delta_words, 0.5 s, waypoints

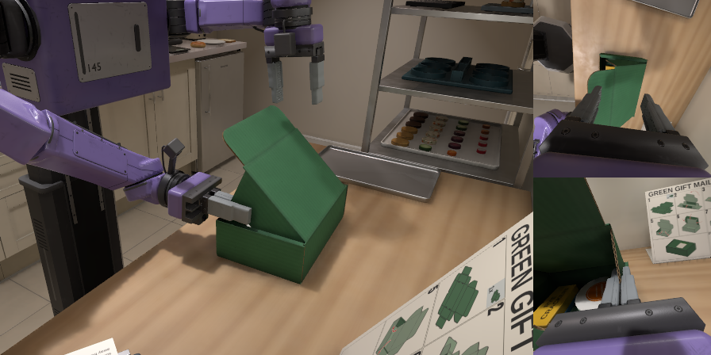R -19 344 587, 91 5 -41, -41 -3 -91, 6. L 65 188 755, 13 99 -5, 87 -14 -48, 70. Base. Camera 443, 2 43 90, 100 -4 0

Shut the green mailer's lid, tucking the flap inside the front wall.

R right 0 tipaway 0 close 6 L left 23 down 80 near 10 tipaway 5 ccw 4 tipleft 13 open 5
